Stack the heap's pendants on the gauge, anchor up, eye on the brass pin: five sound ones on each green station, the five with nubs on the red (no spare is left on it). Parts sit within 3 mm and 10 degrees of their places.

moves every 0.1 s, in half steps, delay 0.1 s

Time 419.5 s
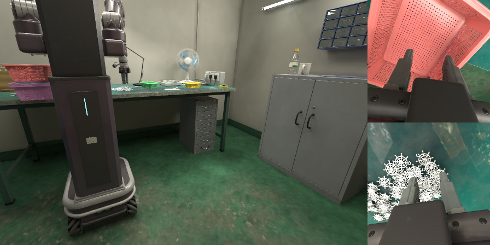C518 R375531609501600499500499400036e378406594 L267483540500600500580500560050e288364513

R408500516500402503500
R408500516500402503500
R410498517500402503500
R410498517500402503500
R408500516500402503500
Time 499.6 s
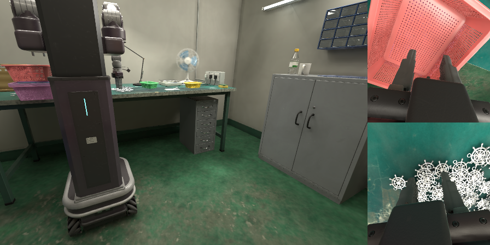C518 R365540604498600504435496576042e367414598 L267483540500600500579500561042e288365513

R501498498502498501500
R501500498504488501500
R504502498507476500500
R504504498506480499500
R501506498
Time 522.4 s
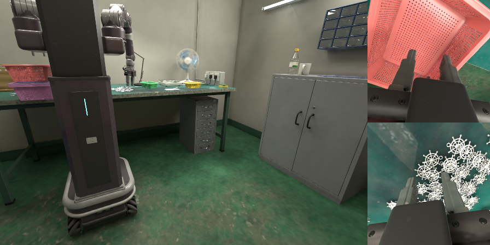C518 R382538626492599493453490412042e388417604 L267483540500600500579500561042e288365513

hold
hold
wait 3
R498498499
hold
hold
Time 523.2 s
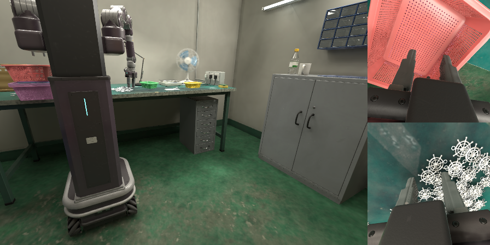C518 R382540627493599493451490413042e389419604 L267483540500600500579500561042e288365513

R500498497
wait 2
R500500500500500500497
R497504500501500498500
R497508500
R498510499
R501510498
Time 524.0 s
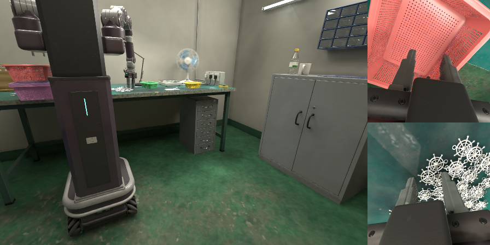C518 R382542627493600493451491413039e388420605 L267483540500600500579500561042e288365513

R501510498
R500508497
R498506499
hold
R501502498
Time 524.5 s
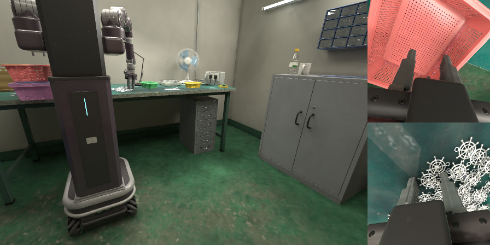C518 R382545627493600493451491413039e388423605 L267483540500600500579500561042e288365513

hold
hold
R501498498
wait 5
R498498499500500500491
hold
hold
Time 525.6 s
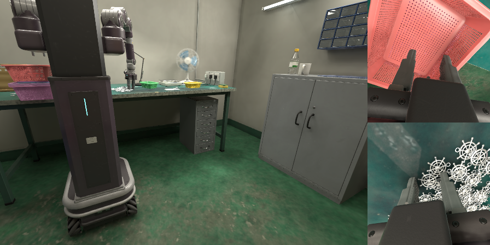C518 R382545627493600493451491413035e388423605 L267483540500600500579500561042e288365513

hold
R501496498500500500494
R501490498
R500480497
R500466497
R500454497
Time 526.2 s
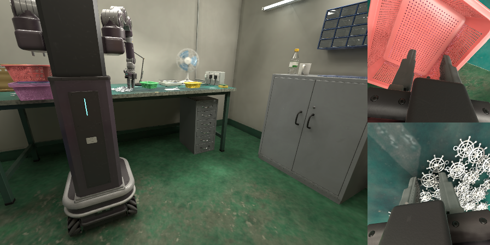C518 R382542627493600493451491413034e388421605 L267483540500600500579500561042e288365513

R501450498
R501456498
R500468497
R500482497
hold
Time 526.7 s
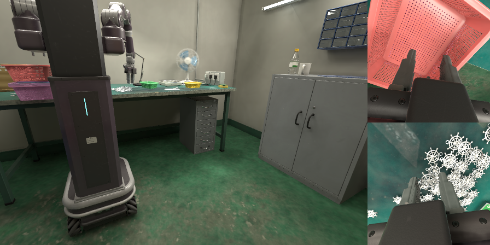C518 R382531627493600494451491413034e388411602 L267483540500600500579500561042e288365513

hold
hold
hold
R488498496502486501500
R473498492503470502500
R450498487506444502500
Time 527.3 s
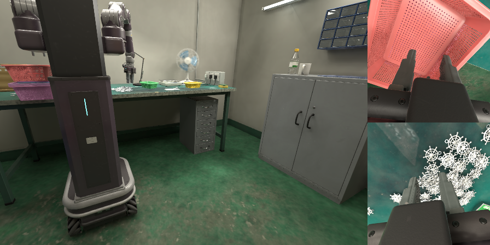C518 R380531627493600494458491410034e388411602 L267483540500600500579500561042e288365513

R430498482508420503500
R420498480508410503500
R417498480506408505500
R419498478506408505500
R419498478505408504500
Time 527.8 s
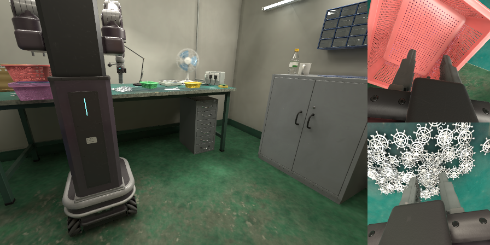C518 R361531622495600496532497405034e373410599 L267483540500600500579500561042e288365513

R419498478505408504500
R419498478505408504500
R419498481506408502500
R419498481504406501500
R420498480503408502500
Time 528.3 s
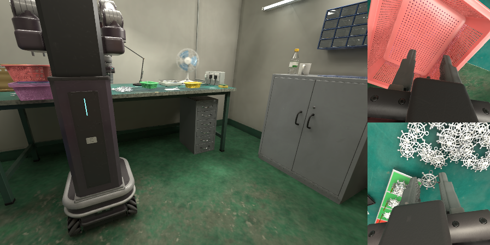C518 R338531616498600498593501464034e357411592 L267483540500600500579500561042e288365513

R420498480503408502500
R420498480503408500500
R420500480503410500500
R428500483502418501500
R441500485502428501500
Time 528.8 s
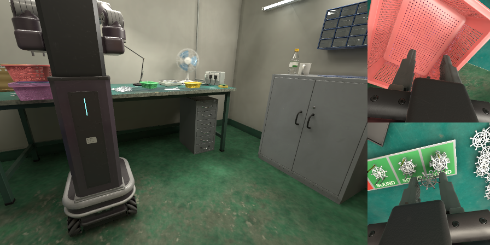C518 R316531611500600499588501547034e343415584 L267483540500600500579500561042e288365513

R463504489502448501500
R481506496502470501500
R494504498500486500500
hold
hold
